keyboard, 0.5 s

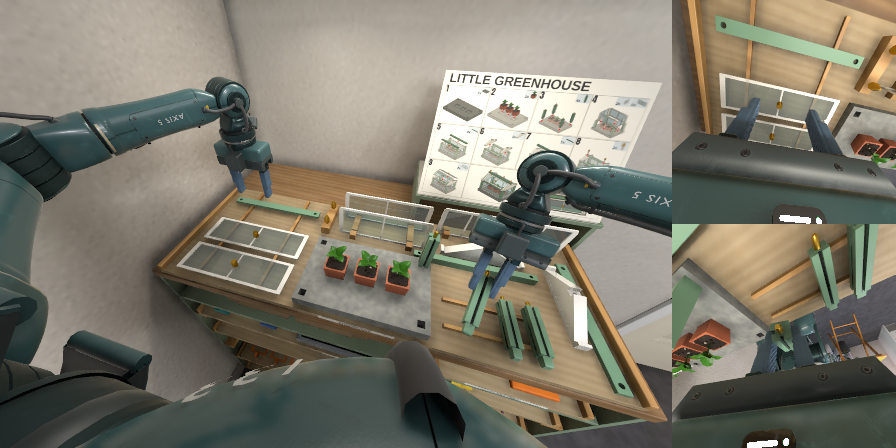R 268 379 228, -24 89 -38, 83 -1 -55, 21. L -203 345 479, 0 100 0, 96 0 -28, 64. Base. Camera 493, 0 70 72, 100 0 0

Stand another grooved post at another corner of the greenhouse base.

R> a43 r22 s9 i19 e28 l22 x21
